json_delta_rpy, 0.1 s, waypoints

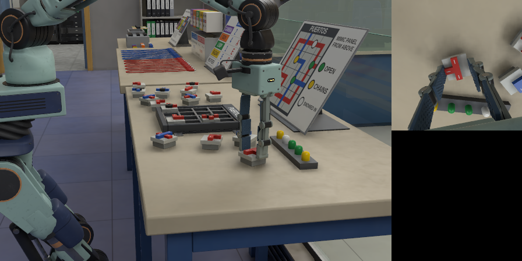R 428 -516 891, 0 1 -100, -15 99 1, 46. Base. Camera -114 -1401 1217, 40 88 -27, 91 -42 0

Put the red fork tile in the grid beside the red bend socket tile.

{"arm": {"position": {"x": 0.7, "y": 5.0, "z": 21.9}, "rotation": {"roll": -0.1, "pitch": 0.0, "yaw": 0.0}, "grip": 0.25}, "base": {"forward": 0.5, "left": 0.1, "turn_left": 0.0}}
